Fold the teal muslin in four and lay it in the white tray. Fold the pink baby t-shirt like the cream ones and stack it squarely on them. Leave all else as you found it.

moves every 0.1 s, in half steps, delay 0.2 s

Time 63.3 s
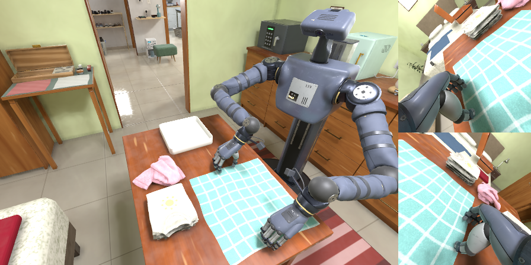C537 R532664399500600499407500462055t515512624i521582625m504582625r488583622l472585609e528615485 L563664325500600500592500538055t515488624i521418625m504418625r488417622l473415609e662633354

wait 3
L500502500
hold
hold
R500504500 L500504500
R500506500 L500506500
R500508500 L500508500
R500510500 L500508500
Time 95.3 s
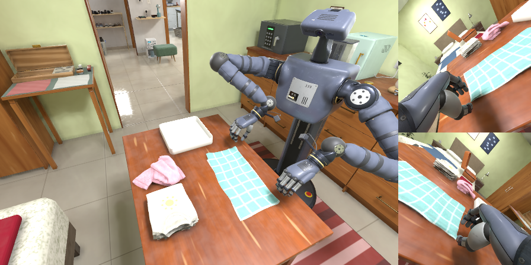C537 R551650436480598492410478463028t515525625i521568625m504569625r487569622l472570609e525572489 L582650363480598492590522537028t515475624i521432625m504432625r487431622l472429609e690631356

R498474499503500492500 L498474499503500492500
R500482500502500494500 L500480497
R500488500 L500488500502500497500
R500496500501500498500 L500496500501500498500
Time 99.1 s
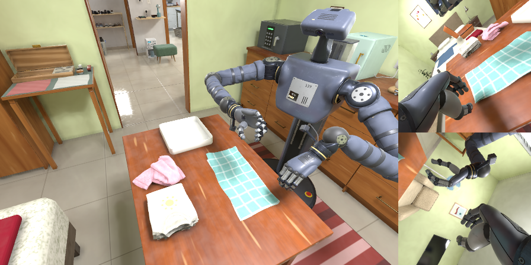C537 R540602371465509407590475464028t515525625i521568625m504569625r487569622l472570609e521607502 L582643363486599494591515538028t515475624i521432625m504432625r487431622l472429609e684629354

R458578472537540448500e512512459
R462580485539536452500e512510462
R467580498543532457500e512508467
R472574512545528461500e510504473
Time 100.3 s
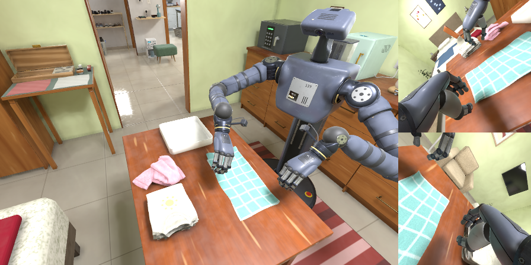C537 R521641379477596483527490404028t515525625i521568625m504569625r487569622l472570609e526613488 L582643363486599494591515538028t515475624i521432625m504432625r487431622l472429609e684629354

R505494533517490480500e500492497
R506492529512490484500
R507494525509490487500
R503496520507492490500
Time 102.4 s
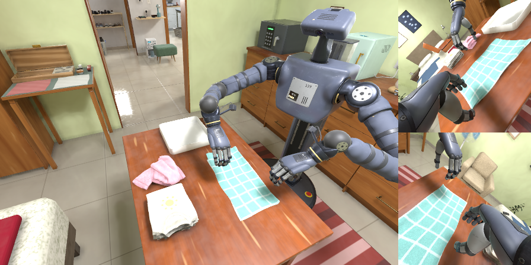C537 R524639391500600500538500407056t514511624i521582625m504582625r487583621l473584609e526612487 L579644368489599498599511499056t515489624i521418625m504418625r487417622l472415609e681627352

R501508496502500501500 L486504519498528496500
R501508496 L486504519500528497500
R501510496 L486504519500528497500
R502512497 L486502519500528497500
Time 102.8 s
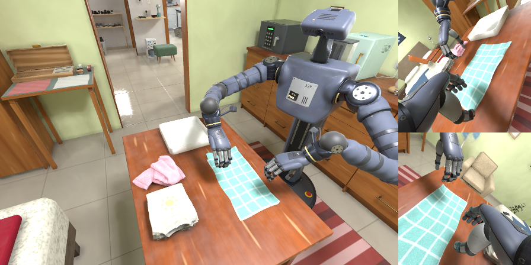C537 R524641390500600501538500407056t514511624i521582625m504582625r487583621l473584609e527612486 L576644372492600499597508478056t515489624i521418625m504418625r487417622l472415609e675628352

R502512497 L485504521500528497500
R504510495 L484504523500528497500
R502512494 L484504523500528497500
R502512494 L484504523500528497500
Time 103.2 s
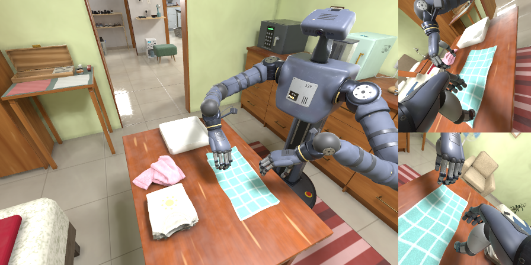C537 R525643389500600501538501407056t514511624i521582625m504582625r487583621l473584609e527613485 L573644376494600500591506458056t515489624i521418625m504418625r487417622l472415609e668629352

R502514494 L481506523498528496500
R504514495 L481506523498528496500
R504514495 L482506524500528497500
R502514494 L482506524500528497500
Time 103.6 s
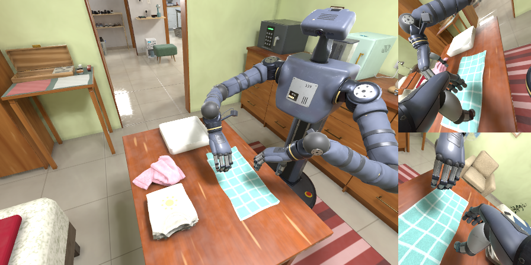C537 R525645388500600501538501407056t514511624i521582625m504582625r487583621l473584609e528614484 L569645381496600500580503440056t515489624i521418625m504418625r487417622l472415609e659629353

R503514492 L481506526500528497500
R503514492 L481506526500528497500
R503516492 L479510529500530497500
R503518492 L477516532500530497500
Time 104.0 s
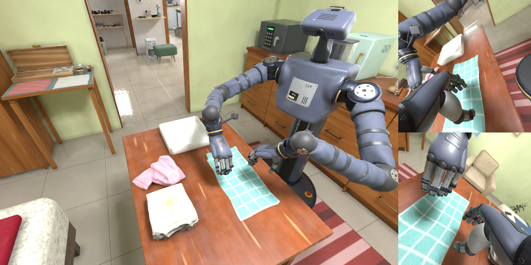C537 R526648386500600501538501407056t514511624i521582625m504582625r487583621l473584609e529615483 L565646386499600500565501424056t515489624i521418625m504418625r487417622l472415609e650629354

R504522491 L473528535500528500500
R504528491 L473540535500526500500
R502536494 L481548526500522500500
R502540497 L489548515500516500500
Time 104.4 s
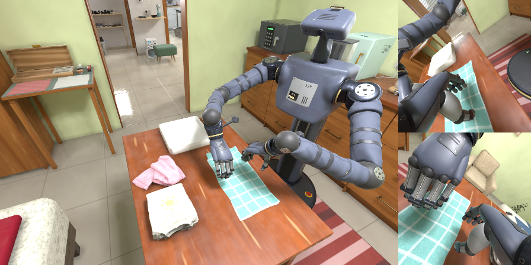C537 R527651384500600501538501407056t514511624i521582625m504582625r487583621l473584609e530617481 L560650393500600500548500412056t515489624i521418625m504418625r487417622l472415609e640631358

R501542498 L496548505500510500500
R501542498 L500544500
R500534500 L500534500
R500524500 L502524501
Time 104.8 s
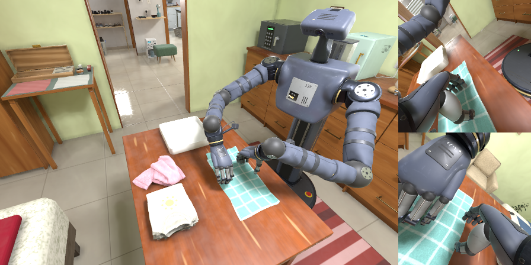C537 R527660384500600501538501407056t514511624i521582625m504582625r487583621l473584609e532621481 L558660395501600500538500408056t515489624i521418625m504418625r487417622l472415609e639634361

R499514502 L502512501
hold
L500502500
hold
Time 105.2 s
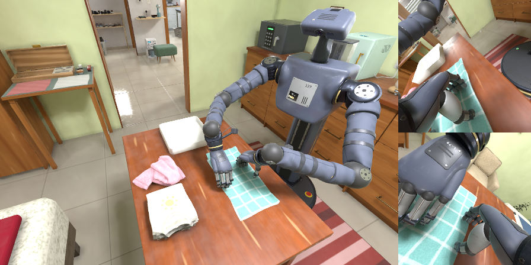C537 R527664384500600501538501407056t514511624i521582625m504582625r487583621l473584609e533622481 L558664396500600500538500408056t515489624i521418625m504418625r487417622l472415609e639635362

R500502500
R500506500 L500504500
R500508500 L500508500
R500510500 L500510500
R500510500 L500508500
R500512500 L499508502
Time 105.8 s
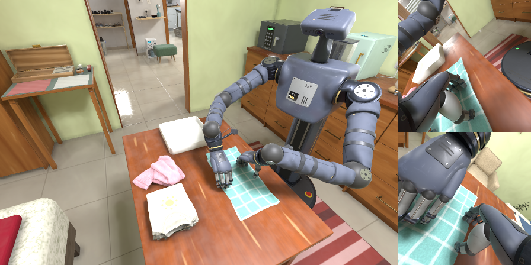C537 R527665384500600501538501407056t514511624i521582625m504582625r487583621l473584609e533623481 L558665395500600500538500408056t515489624i521418625m504418625r487417622l472415609e640636362

R502512501 L499508502
R502514501t501500500 L500510500
hold
Rt501501500
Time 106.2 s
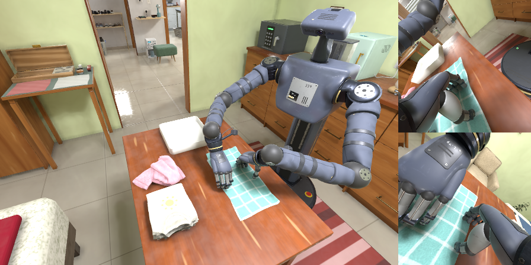C537 R527665384500600500538500407056t514511624i521582625m504582625r487583621l473584609e533623481 L558665396500600500538500408056t515489624i521418625m504418625r487417622l472415609e640636362

R500512500
Rt502501500 Li499500500m500499501
Ri500501500m501501501
Lt500499501
hold
Rt501505500i500496500m500497501r500496500l500495500 Lt500495500i500504500m500504500r500504500l500504500
Rt500505500i500495500m500495500r500495500 Li501505500m500505500r500505500l500505500
Rt500505500i500495500r500495500l500495500 Lr500505500l500505500
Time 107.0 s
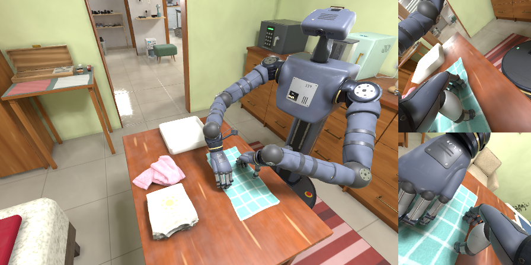C537 R527665383500600500538500407055t515511624i521582625m504581625r487582621l473583609e533623481 L558665396500600500538500408055t515489625i520419625m504419625r487418622l472416609e640636362

Rt500505500i500495500m500495500r500495500l500495500 Lt500495500i500505500m500505500r500505500l500505500
Ri500495500m500495500r500495500l500495500 Li500505500m500505500r500505500l500505500
Ri500495500r500495500l500495500 Lt500496500i500505500m500505500r500505500l500505500
Rt500505500i500495500m500496500r500495500l500495500 Lt500495500i500505500m500505500r500506500l500505500
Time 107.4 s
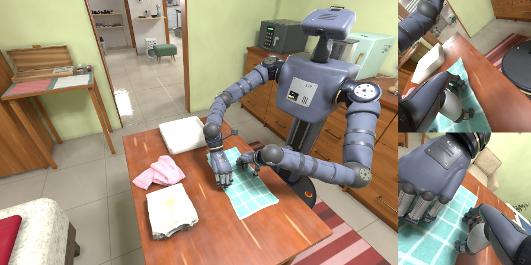C537 R527665384500600500538500407045t515515624i521575625m504575625r487575621l473576609e533623481 L558665396500600500538500408045t515485624i521424625m504425625r487425622l472423609e640636362

R499514502t500505500i500495500m500496500r500495500l500495500 Li500505500m500505500r500506500l500505500
Rt500505500i500495500m500496501r500495500l500495500 Lt501495500i500505500m500505500r500506500l500505500
Rt500506500i500495500m500496501r500495500l500495500 Lt501495500i500505500m500505500r500506500l500505500
R497512500i500495500m500496500r500495500l500495500 Lt501495500i500505500m500505500r500506500l500505500
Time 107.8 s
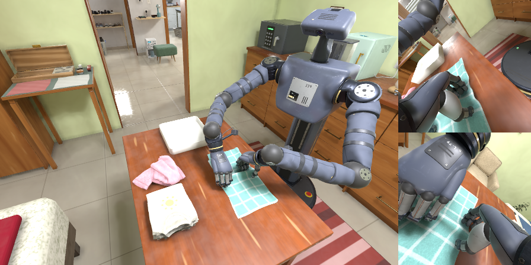C537 R527665384500600500538500407038t515518625i521570625m504570625r487569621l473570609e533623481 L558665396500600500538500408036t514482624i521429625m504431625r487432622l472429609e640636362

Rt501506500i500495500m500495500r500495500l500495500 Lt500494500i500505500m500505500r500506500l500505500
Rt500506500i500495500m500495500r500495500l500495500 Lt500494500i500505500m500505500r500506500l500505500
Rt500506500i500495500m500496500r500495500l500495500 Lt500494500i500505500m500505500r500506500l501506500
R500514500t500507500i500495500m500495500r500495500l500495500 L498512499500500500500t500493500i500505500m500505500r500506500l501506500
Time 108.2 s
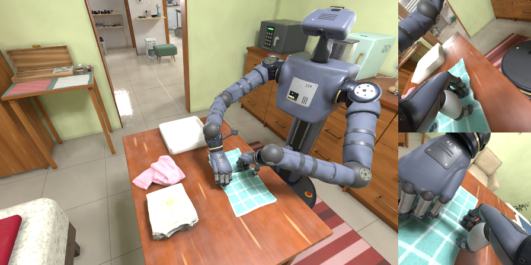C537 R527665384500600500538500407027t515522625i521565626m504565625r487563621l472564609e533623481 L558665396500600500538500408026t515477625i521435625m504437625r487440622l472436609e640636362

Rt500507500i500494500m500495500r500495500l500495500 L498510499t501493500i500505500m500505500r500506500l500506500
Rt501508500i500494500r500495500l500495500 Lt501493500i500505500m500505500r500506500l500505500
Rt501508499i500494499m500495500r500495500l500495500 Lt501493500i500505500m500505500r500506500l500505500
Rt501508499i500494499m500495500r500495500l500495500 Lt500493500i500505500m500505500r500506499l500506500
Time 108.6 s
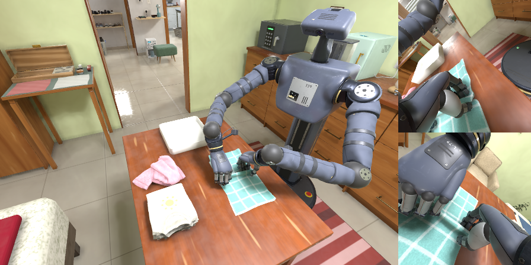C537 R527665384499600500538501407016t514528625i521558626m504559625r487556622l472557609e533623481 L558665396500600500538500408014t515471625i521441626m504443625r487447622l472443609e640636362

Rt501508499i500494500m500495500r500495500l500495500 Lt500492499i500506500m500505500l500506500
R498512499m500495500r500495500l500495500 Lt500492499i500506500m500505500l500505500
Rt500506500i500495499m500495500r500495500 Lt500492499i500506499m500505500
R499514502t500506500i500494499m500495500 Li500507498m500505499
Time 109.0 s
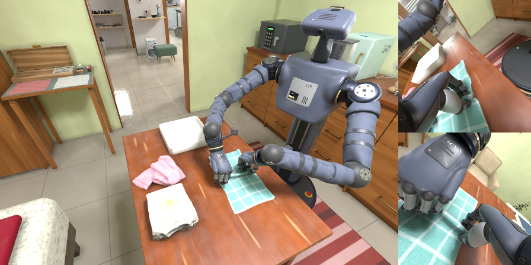C537 R527665384500600500538500407003t515534625i521552626m504553625r487550622l472551609e533623481 L558665396500600500538500408002t515464625i521446626m504448626r487452621l472450610e640636362

Rt500502500m500495500 Lt501491497m500503498
Rt501516495i499491497m500496498 Lt503477491i498513495m501507496
Rt503531487i498483493m501492496 Lt505464483i497520491m501510494
R497514500t505541479i497478489m501490494 Lt506461480i497522490m501512494
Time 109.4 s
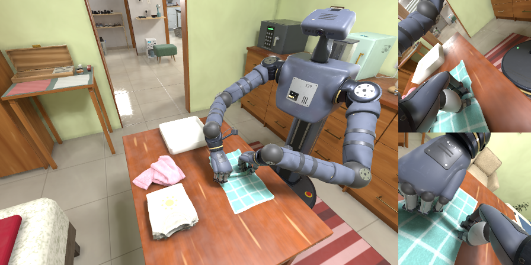C537 R527665384500600500538500407000t515534626i522550626m504549626r487547622l472549609e533623481 L558665396499600500538500408000t514463625i521448626m504450626r487453621l472451609e640636362

hold
L501512498
Li496522489
L501510498
hold
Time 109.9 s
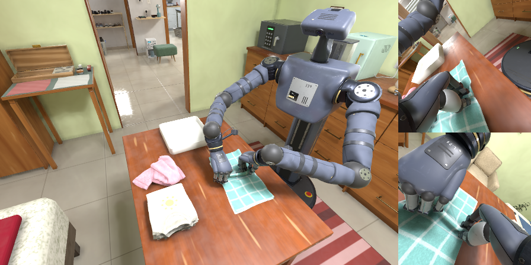C537 R527665384500600500538500407000t515536625i521550626m505550625r487547622l472549609e533623481 L558665396499600500538500408000t515463625i522449626m503450626r487453621l472451609e640636362

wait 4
L501512498
hold
hold
L500510497
hold
hold
L501512498
hold
hold
R499506502 L501504498
R499498502500500500500 L501494498
R498484499 L500482497
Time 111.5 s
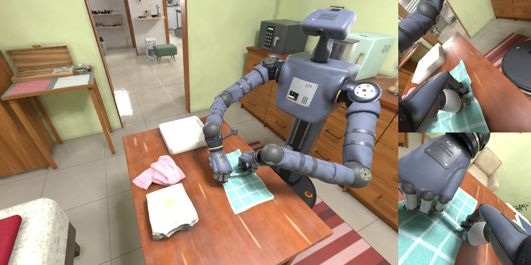C537 R527665384500600500538500407000t516537625i521551626m505549625r487547622l472549609e533623481 L558665396500600500538500408000t515462625i522448626m503450626r487453621l472451609e640636362

R498470499 L500468500
R500460500 L502460501500502500500
R497456500500502500500 L502456501
R498456499 L500456500
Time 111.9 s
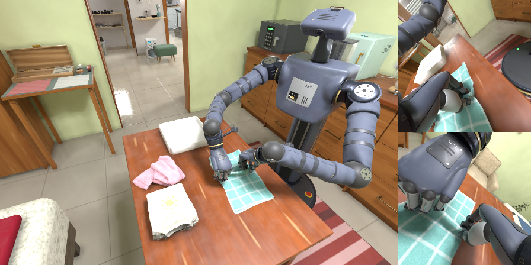C537 R527659384500600500538500407000t515537625i521551626m505549625r487547622l472549609e532621481 L558659396500600500538500407000t515462625i522449626m503450626r487452621l472451609e638634361

R500456500 L500456500
R500456500 L502456501
R500456500 L503456502
R501454498500498500500 L502456501500498497500
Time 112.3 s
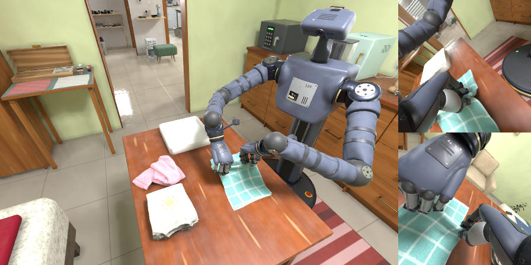C537 R527650384500600500537500407000t515537625i521551626m505549625r487547622l472549609e531617481 L558649395500600500537500407000t515462625i522449626m503450626r487452621l472451609e636630359

R503456500 L502456501
R503456500 L502456501
R503458500500498500500 L504458501500498500500
R504456498500496500500 L504458501500496500500
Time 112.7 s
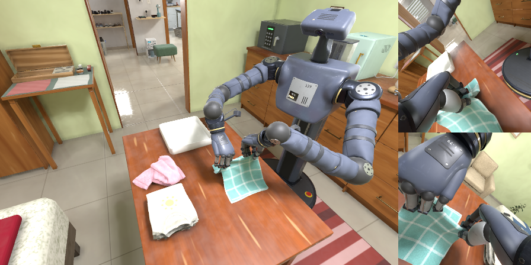C537 R527640384500600500538500407000t516537625i521551626m505549625r487547622l472549609e530612480 L558639396501600500538500407000t515462625i522449626m503450626r487452622l472451609e633625358

R506458499500494500500 L506458502500494500500
R511456498500490500500e497462490 L510456507500490500500
R517456500500486500500e498462489 L513456512500486500500
R523456499500486500500 L516458516500486500500
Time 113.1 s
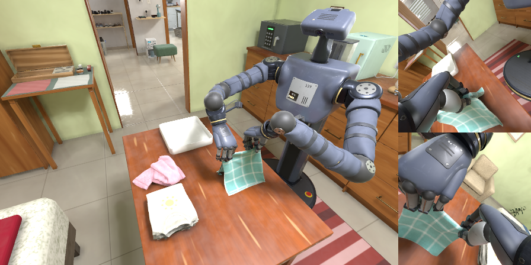C537 R529630383500600500542500409000t516537625i521551626m505549625r487547622l472549609e529607478 L560629396501600500542500409000t515462625i522449626m503450626r487452622l472451609e632621357

R526464499500486500500 L517462517500486500500
R526472499500484500500 L517472517500484500500
R524482500500482500500 L516482516500484500500
R523486499500482500500 L514488515500482500500
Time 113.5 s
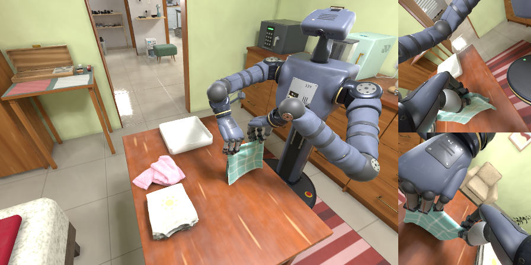C537 R534622383499600500552500414000t516537625i521551626m505549625r487547622l472549609e530602475 L563621400501600500552500415000t515462625i522449626m503450626r487452622l472451609e633619355

R524490498500482500500 L511490515500482500500
R526492499500482500500 L513490517502482501500
R524494498500482500500 L511492515502482501500
R521494498500484500500 L509496514500484500500
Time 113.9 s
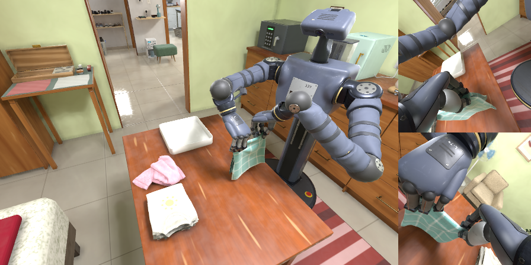C537 R539619383499600500562500422000t516537625i521551626m505549625r487547622l472549609e531600472 L566618403500600500563500422000t515462625i522449626m503450626r487452621l472451609e635618354

R518498498501486498500 L508498513500486500500
R514500501500490500500 L506500509500490500500
R510502500500492500500 L505502506500494500500
L502502504500496500500
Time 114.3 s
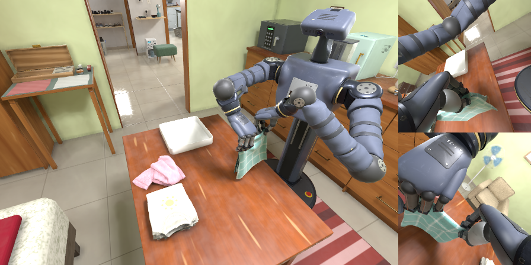C537 R543617383500600500570500429000t516537625i521551626m505549625r487547622l472549609e533600470 L567617406500600500570500429000t515462625i522449626m503450626r487452621l472451609e636618354

hold
hold
hold
hold
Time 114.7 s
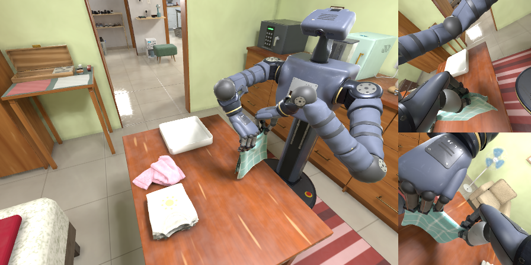C537 R544618383500600500571500430000t516537625i521551626m505549625r487547622l472549609e533600469 L567617406500600500571500430000t515462625i522449626m503450626r487452621l472451609e636618354

hold
hold
hold
hold
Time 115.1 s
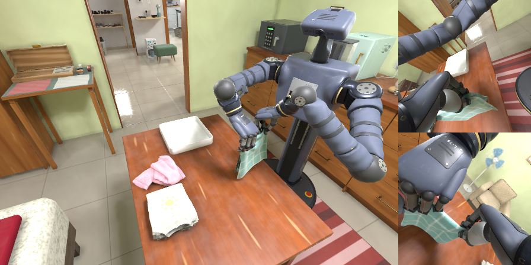C537 R544618383500600500571500430000t516537625i521551626m505549625r487547622l472549609e533600469 L567617406500600500571500430000t515462625i522449626m503450626r487452621l472451609e636618354

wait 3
B501500498
B507500488
B516500473
R494504501 B525499456
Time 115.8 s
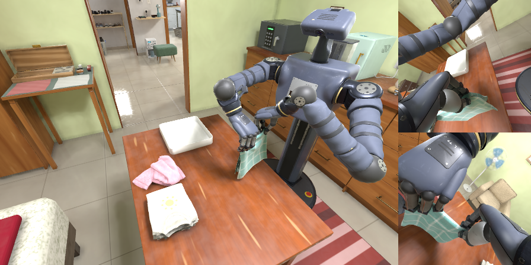C537 R542617383499600500571501429000t516537625i521551626m505549625r487547622l472549609e532600470 L566617407500600500571500429000t515462625i522449626m503450626r487452621l472451609e634618353

B533498443
R492504505 L495504504 B538498435
B540498432
B540497430
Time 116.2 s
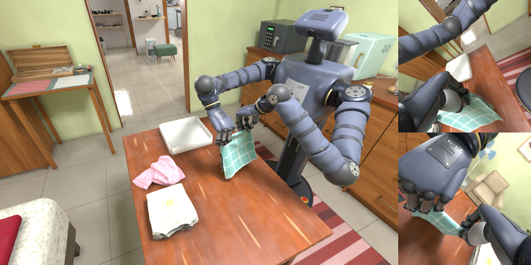C537 R517618394500600500559500419000t516537625i521551626m505549625r487547622l472549609e521600482 L544617413500600501559500419000t515462625i522449626m503450626r487452621l472451609e603618350

B539497432
B535498442
R500502500 B528499455
L505500497500500500500 B519499468
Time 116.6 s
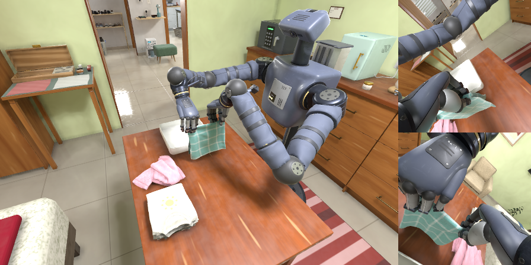C537 R488618414500600500542500409000t516537625i521551626m505549625r487547622l472549609e509600498 L518617427500600500542500409000t515462625i522449626m503450626r487452621l472451609e564618354

R507498497 B509499483
R507498497
hold
L503502496
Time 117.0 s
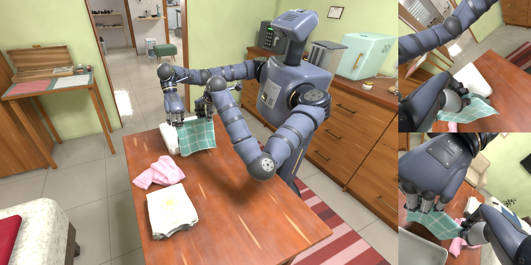C537 R480618421500600500536500407000t516537625i521551626m505549625r487547622l472549609e506600504 L511617432501600500536500407000t515462625i522448626m503450626r487452621l472451609e552618356

hold
hold
hold
hold
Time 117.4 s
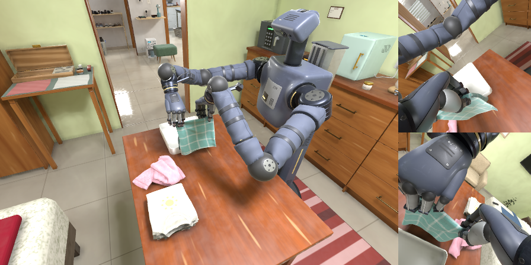C537 R480618420500600500536500407000t516538625i521551626m505549625r487547622l472549609e507600503 L512617432501600500536500407000t515462625i522448626m503450626r487452621l472451609e553618356

B500500500
hold
hold
hold
hold
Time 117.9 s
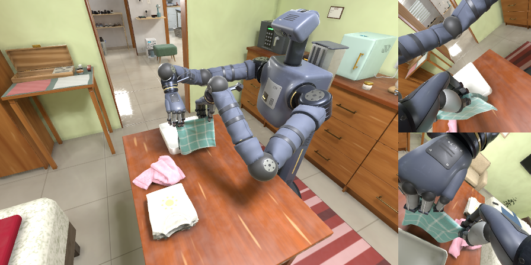C537 R481617420500600500536500407000t516538625i521551626m505549625r487547622l472549609e507600504 L512617432500600500536500407000t515462625i522448626m503450626r487452621l472451609e553618356

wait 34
R502510500 L502510500
R504516501 L504518501
R506524501 L507526504
R505528503500498500500 L507530507500498500500
R503526505 L504526511
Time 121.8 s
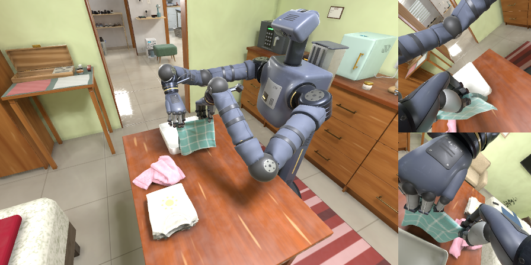C537 R481619420500600500536500407000t516538625i521551626m505549625r487547622l472549609e507602504 L512619432500600500536500407000t515462625i522448626m503450626r487452621l472451609e554620355

R500518508500498500500 L499520514500498502500
R496514520500498500500 L495514524500498502500
R492510531 L493510533500498500500
R488508538498498500500 L490508539500498500500
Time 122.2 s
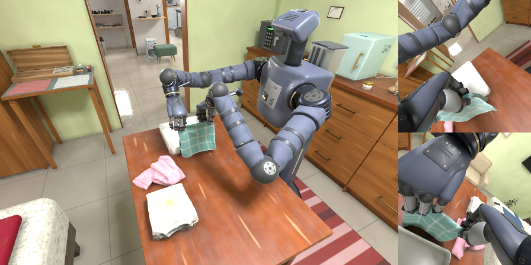C537 R482624421500600500538500407000t516538625i521551626m505549625r487547622l472549609e507605507 L512624434500600500537500407000t515462625i522448626m503450626r487452621l472451609e554622357

R488506540 L488506540500498500500
R488510538500498500500 L488508538
R489512534500498500500 L489512536498498500500
R487512532498498498500 L489514534
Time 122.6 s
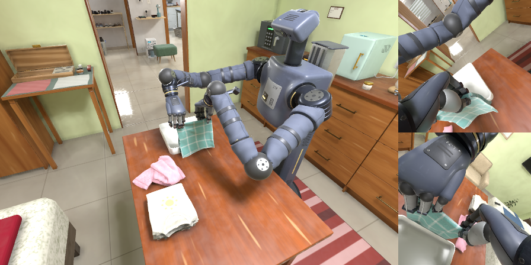C537 R479625429500600499539500408000t516538625i521551626m505549625r487547622l472549609e506607513 L510625442500600500539500408000t515462625i522448626m503450626r487452621l472451609e549622363

R487512532496500497500 L487514534498500500500
R487516532 L487514532498500500500
R485518532498500500500 L487516532496500499500
R487516532498500500500 L487518532
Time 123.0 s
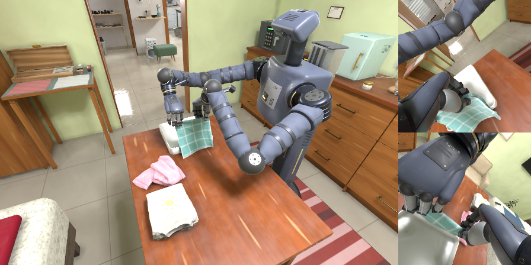C537 R477628436501600498539498408000t516538625i521551626m505549625r487547622l472549609e507609518 L507628449501600498539498408000t515462625i522448626m503450626r487452621l472451609e545622368

R487518532496500499500 L488518530498500500500
R488520530 L490520529496500499500
R488522528496500497500 L490522529496498499500
R489522526495500497500 L490522529496500497500
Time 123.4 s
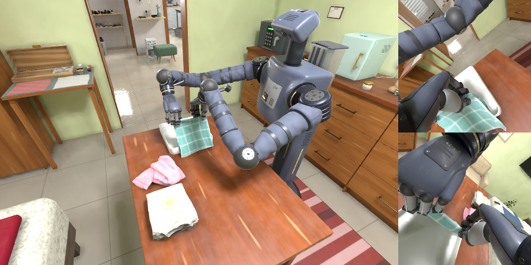C537 R474631443501600496539495408000t516538625i521551626m505549625r487547622l472549609e508612523 L504631456502600496539496408000t515462625i522448626m503450626r487452621l472451609e542622374

R489526526e503504523 L490524529495500497500
R489526526496500499500 L488526528
R489526526494500499500 L491528527496500499500
R489528526495500497500 L491528525496500499500
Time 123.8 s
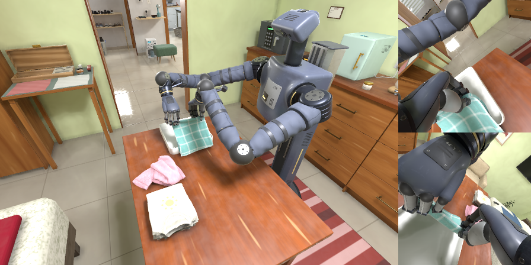C537 R471636449503600493539492408000t516538625i521551626m505549625r487547622l472549609e509615528 L502636462503600492539492408000t515462625i522448626m503450626r487452621l472451609e540623380

R491528525496500497500 L491528525494500499500
R491528525496500499500 L491528525494500499500
R491528525494500499500 L491528525494500499500
R489528524495500497500 L491530523495500497500
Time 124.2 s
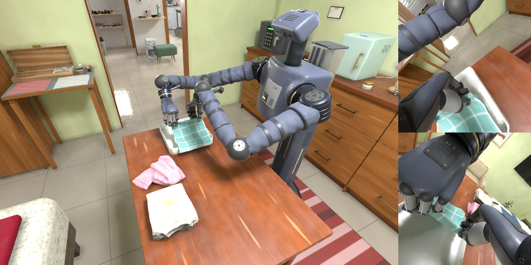C537 R469641454505599489539488409000t516538625i521551626m505549625r487547622l472549609e510618531 L500641467505599489539488409000t515462625i522448626m503450626r487452621l472451609e538623386

R489530522495500497500 L491530523496500497500
R491532523495500497500 L491530523496500499500
R491530523494500499500 L491530523494500499500
R491530523496500499500 L493530523
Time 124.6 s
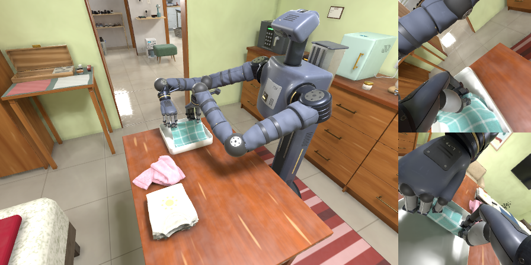C537 R467647459507599485539484409000t516538625i521551626m505549625r487547622l472549609e512621534 L498647472506599485538484409000t515462625i522448626m503450626r487452621l472451609e537624391

R491530523496500499500 L491530523496500499500
R491530523496500497500 L491530523496500499500
R489530522 L491528523
R489528522498500500500 L493528525498500500500e492486521
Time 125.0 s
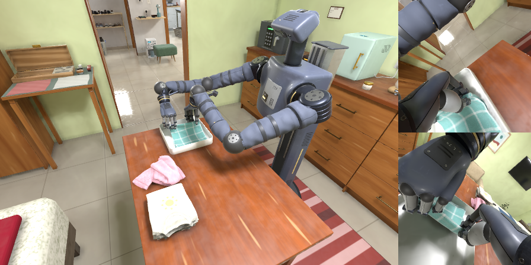C537 R465653464508598481538480410000t516538625i521551626m505549625r487547622l472549609e514624536 L496653477508598482538480410000t515462625i522448626m503450626r487453621l472451609e536624397

R491526525498500500500 L491526525e489474516
R491522523 L491522523e489476516
R492518519 L492518519500498500500e491482514
R493514515 L495514515e491482513
